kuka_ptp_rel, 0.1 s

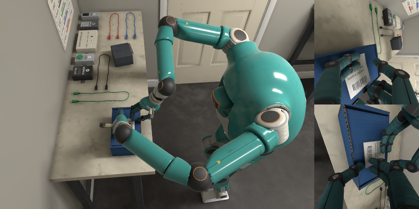R joints 119 36 -92 103 68 -75 101, 537 22 110, 56 0 -83, 83 -5 56, 12, tips 0 -15 145, 12 14 147, -12 14 146. L joints 87 49 -60 75 113 -54 113, 621 28 113, 17 -74 -65, -24 -67 70, 29, tips 0 24 146, 12 -23 147, -12 -22 147. Torso joints 449. Base. Camera 520 691 1047, -7 -62 -78, -100 10 1

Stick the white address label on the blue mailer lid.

R: PTP_REL {A1 -1.39, A2 4.39, A3 -0.36, A4 4.56, A5 -4.16, A6 2.13, A7 3.55}
R: GRIP(12.1)
L: PTP_REL {A1 -0.14, A2 -0.06, A3 0.00, A4 -0.12, A5 0.06, A6 0.00, A7 -0.15}
L: GRIP(39.7)
